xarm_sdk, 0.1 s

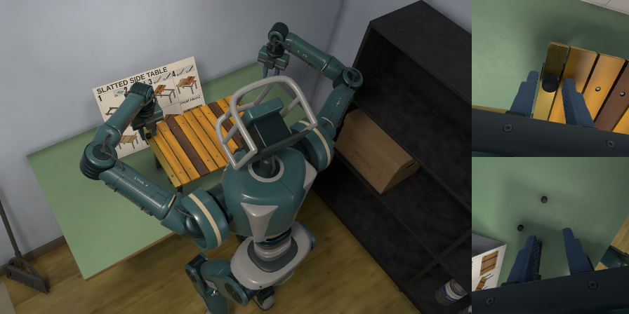R 421 -408 273, 1 0 -100, -91 -41 -1, 32. L 484 117 235, 0 0 -100, -15 -99 0, 32. Base. Camera -384 540 1416, 41 -42 -81, -64 -77 7
right.set_servo_cartesian([421.3, -407.9, 273.1, -179.7, -0.2, -65.6])
right.set_gripper_position(245)
left.set_servo_cartesian([484.4, 117.3, 234.5, -179.9, 0.0, -8.5])
left.set_gripper_position(247)
base.move(0.0, 0.0, 0.0)

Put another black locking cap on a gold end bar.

right.set_servo_cartesian([426.9, -402.5, 265.1, -179.7, -0.2, -65.6])
right.set_gripper_position(250)
left.set_servo_cartesian([484.4, 117.3, 243.5, -179.8, -0.1, -8.6])
base.move(-0.1, 0.0, 0.0)
